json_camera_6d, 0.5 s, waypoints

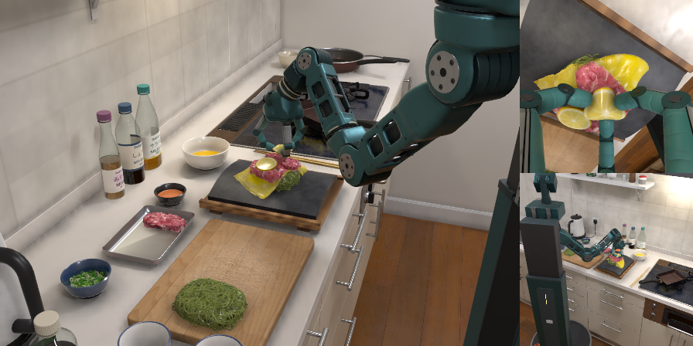R 56 -50 1340, 1 89 45, 93 16 -32, 26, tips 0 -27 137, 16 10 137, -15 9 137. Base. Camera 681, 0 -89 -45
{"arm": {"position": [0.056, -0.050, 1.340], "rotation": [0.359, -0.419, 0.834, 0.933, 0.156, -0.323], "gripper": 0.026, "thumb": [0.000, -0.027, 0.137], "index": [0.016, 0.010, 0.137], "middle": [-0.015, 0.009, 0.137]}, "base": [0.000, 0.000, 0.000]}

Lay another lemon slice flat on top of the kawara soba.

{"arm": {"position": [0.057, -0.039, 1.345], "rotation": [0.358, -0.421, 0.833, 0.934, 0.157, -0.322], "gripper": 0.011, "thumb": [0.000, -0.026, 0.136], "index": [0.014, 0.009, 0.136], "middle": [-0.014, 0.009, 0.137]}, "base": [0.000, 0.000, 0.000]}
